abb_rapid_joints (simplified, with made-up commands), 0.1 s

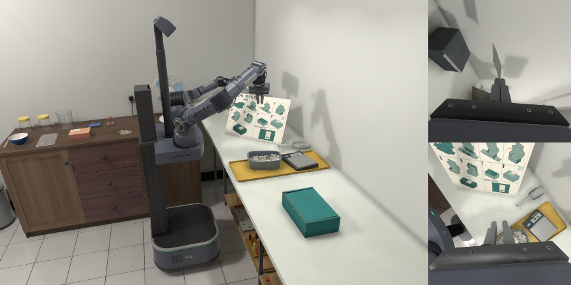R joints 46 43 90 82 -51 90 -23, 501 -204 336, 17 29 -94, 87 -50 0, 12. L joints 72 85 110 57 -40 63 18, 622 476 238, 76 -64 -9, 7 -6 100, 0. Torso joints 582. Base. Camera -109 -1919 935, 17 89 -43, 98 -21 -4
T_ROB_R: MoveAbsJ [46.1,42.6,90.2,82.3,-51.1,89.8,-23.3], v10, fine, tool0;
T_ROB_R: g_MoveTo 12.3;
T_ROB_L: MoveAbsJ [71.9,85.5,110.1,57.5,-40.0,62.8,17.6], v10, fine, tool0;
T_ROB_L: g_MoveTo 0.0;
Set_torso [582.4];
Set_base [0.0,0.0,0.0];

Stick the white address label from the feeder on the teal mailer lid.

T_ROB_R: MoveAbsJ [46.2,42.6,90.2,82.4,-51.2,89.7,-23.2], v10, fine, tool0;
T_ROB_L: MoveAbsJ [71.9,80.2,111.2,57.0,-38.2,63.9,21.7], v300, fine, tool0;
